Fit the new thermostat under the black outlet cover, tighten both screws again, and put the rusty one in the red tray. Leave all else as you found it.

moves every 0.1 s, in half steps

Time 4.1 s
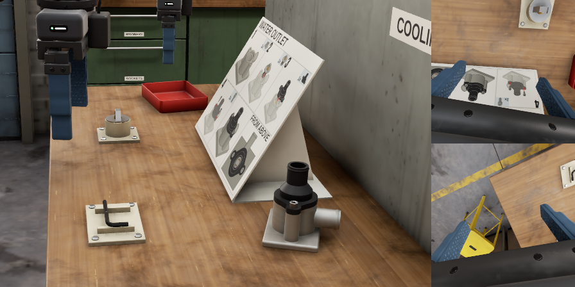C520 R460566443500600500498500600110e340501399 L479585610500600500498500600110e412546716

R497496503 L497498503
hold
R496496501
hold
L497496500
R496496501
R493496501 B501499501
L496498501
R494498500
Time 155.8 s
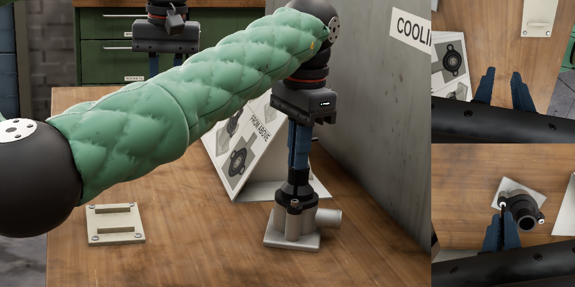C520 R535602503500600500447500585006e451568412 L481589546500600500400500502025e450538668

R499492501500388500500
R496496501500388500500
R497498500500388500500e507504507
R499496501499390499500
R497494503499388499500
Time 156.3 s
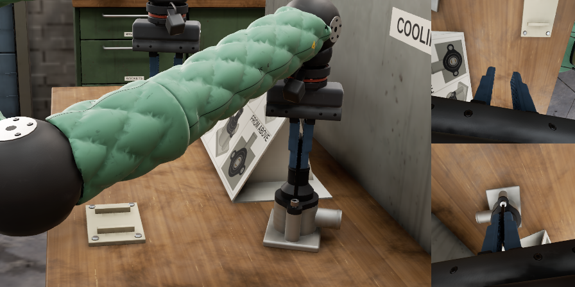C520 R535601503500600500400500499006e451568412 L481588546500600500400500502025e450538668

R494498503500390500500e507508507
R499496501500390500500
R499496501500388500500e507502507
R496498501500390500500
R496494501500390500500
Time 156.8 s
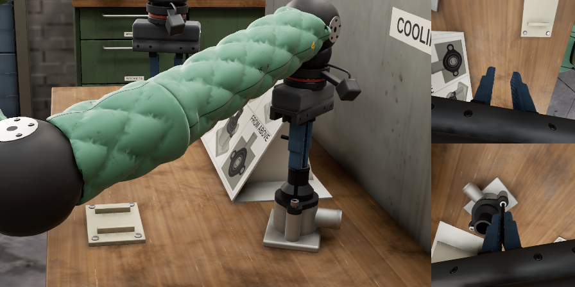C520 R535602503500600500447500415006e451568412 L481588546500600500400500502025e450537668

R497496500500390500500e508504506
R499496501500402500500
R499494501501420499500
R497492503501448499500
R496496501500478500500
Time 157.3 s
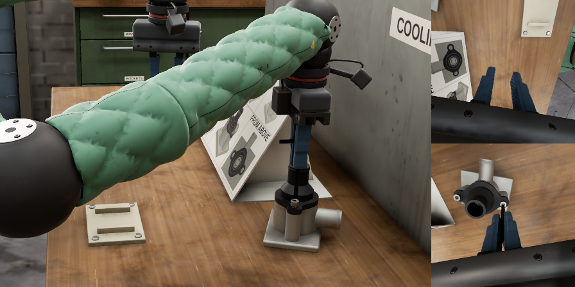C520 R535602503500600500522500402006e451568412 L482588546500600500400500502025e450538668

hold
hold
R499498501
R499502501
R497508503
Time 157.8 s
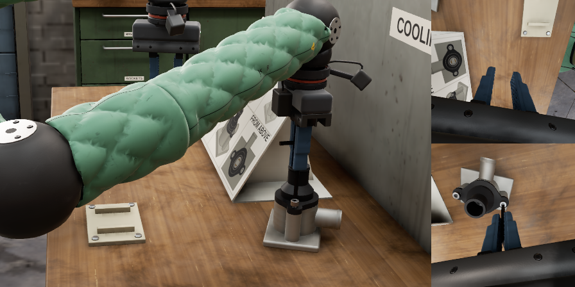C520 R535602503500600500524500403006e451569412 L481588546500600500400500502025e450538668

R497512503499498499500
R499512501
R497506500500500500500
hold
hold
R497498503
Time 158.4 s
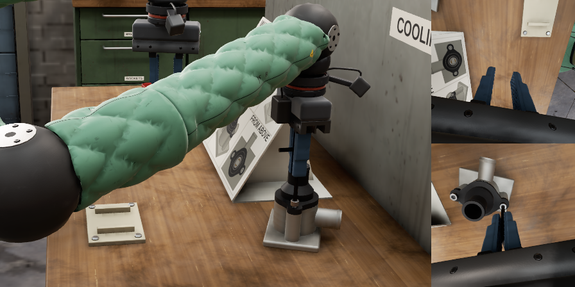C520 R535605503500600500524500403006e450570411 L481588546500600500400500502025e450538668

R497498503500504500500
R497498503500522500500e507498507
R499500501500548500500
R499500501500578500500
R497500503500600500500
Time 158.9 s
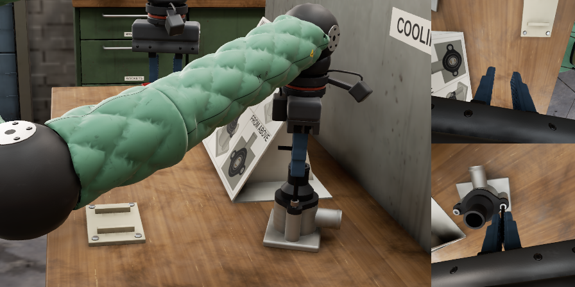C520 R535605503500600500482500402006e450569411 L481589546500600500400500502025e450538668

R497500503500608500500e507506507
R497500503500610500500
R497500503500612500500
R497500503500612500500e508504506
R499500501500612500500
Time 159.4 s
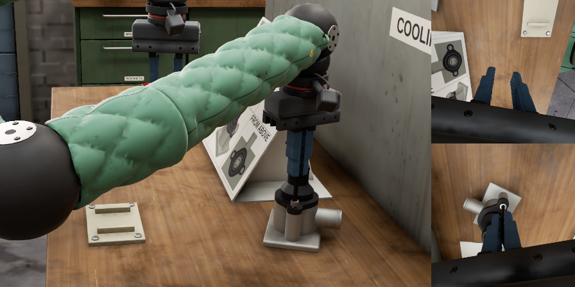C520 R535605503500600500407500463006e450569412 L481589546500600500400500502025e450538668

R499500501500612500500
R499500501500610500500
R499500501501612499500e505502506
R499500501501612499500
R499500501500610500500
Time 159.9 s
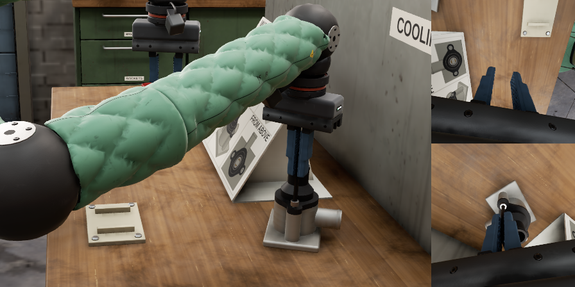C520 R535605503500600500419500559006e450569411 L481588546500600500400500502025e450538668

R499500501500612500500e507506507
R499500501500610500500
R497500503500610500500
R497500503499612499500e507508507
R499500501500614500500
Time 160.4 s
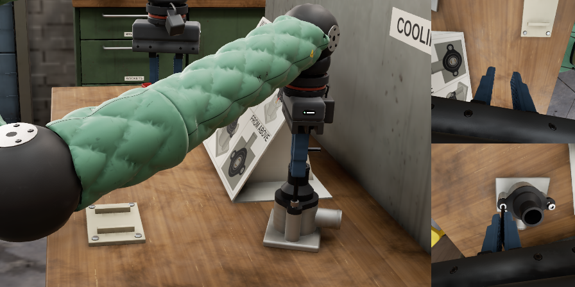C520 R535605503500600500507500600006e451570412 L481588546500600500400500502025e450537668

R499500501501610499500e507502505
R497500500500610500500
R497500500500610500500
R499500501500612500500
R497500503499612499500e505504506
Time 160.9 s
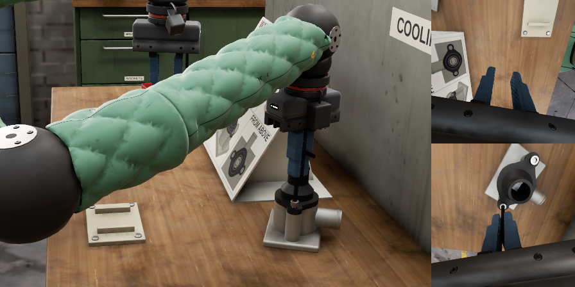C520 R535605503499600500588500547006e451570412 L481588546500600500400500502025e450538668

R497498503499612499500
R496500501499610499500
R499500501500592500500e505506506
R499498501500570500500
R497492503500540500500
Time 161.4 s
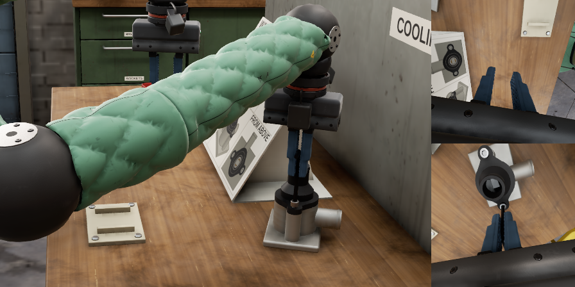C520 R535605503500600500595500469006e451570412 L481588546500600500400500502025e450537668

R497484503
R497480503501466499500
R497482503501420499500e508498506
R497488500499396499500e507500507
R497490500500390500500e508504509
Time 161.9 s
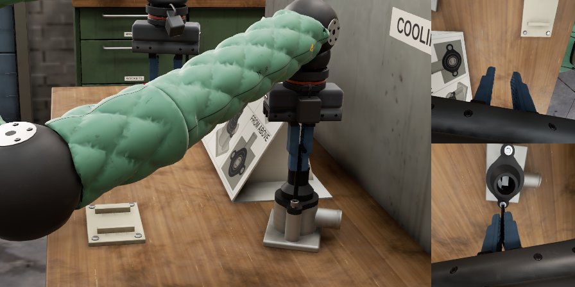C520 R535602503500600500598500522006e451569412 L481588546500600500400500502025e450538668

R497492503500390500500e510498508
R496498501500388500500e508506509
R499494501500388500500
R499492501500390500500
R496500501499390499500e508502509 Le503512494
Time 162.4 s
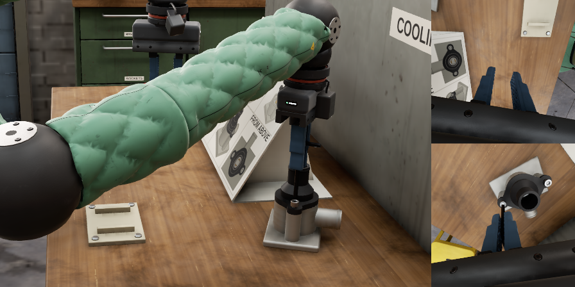C520 R535602503500600500533500594006e451569412 L481589546500600500400500502025e450537668

R499496501499388499500
R499494501500390500500
R497496503499388501500e509502510
R497498503500390500500
R497494503500388500500
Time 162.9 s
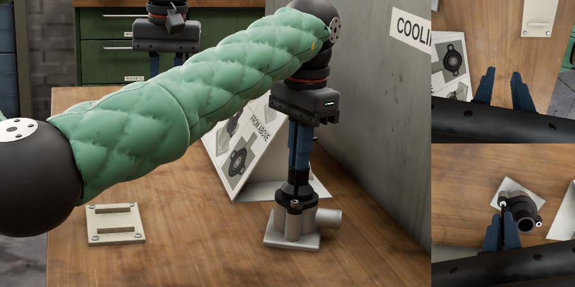C520 R535602503500600500438500578006e451568412 L481588546500600500400500502025e450537668

R497496500500388500500
R499496501499390499500e508502506
R497498503499390499500
R497494503500390500500
R497492503500390500500e507502507
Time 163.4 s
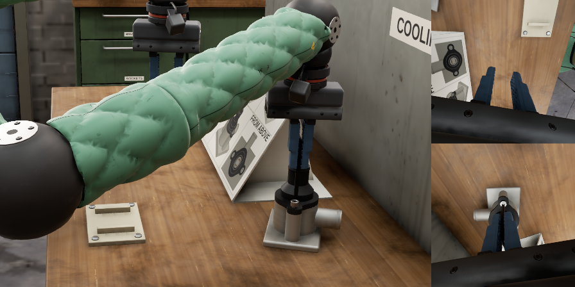C520 R535602503500600500401500490006e451569412 L482588546500600500400500502025e450538668

R497498500500390500500e505502506
R497498500500388500500
R496498501500390500500
R497494503499390499500e507504507
R497494503499388499500 Le505514493
